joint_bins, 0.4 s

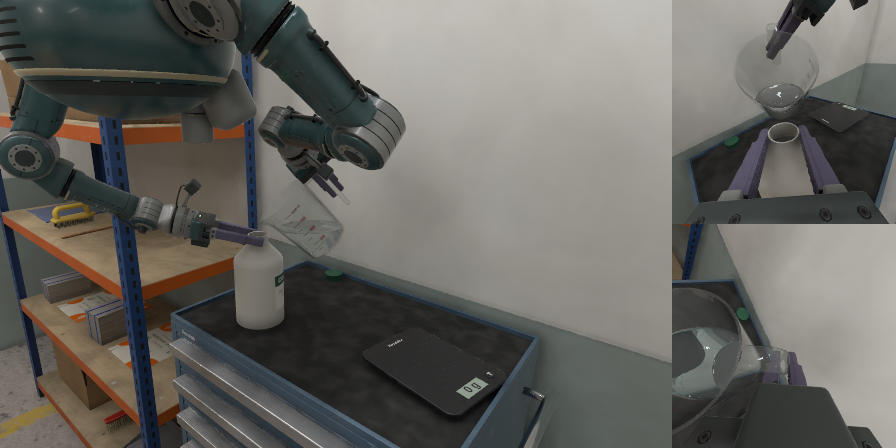R joints 45 26 -83 115 -4 -83 22, 402 -44 299, 79 8 -61, 57 -47 68, 10. L joints -27 20 -20 92 134 -24 46, 267 59 196, 72 -65 -25, -67 -74 0, 41. Torso joints 940. Camera -296 -614 482, 75 60 -28, 63 -77 2

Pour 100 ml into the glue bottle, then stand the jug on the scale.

129 128 127 126 128 130 127 1 128 128 128 128 128 128 128 113 128
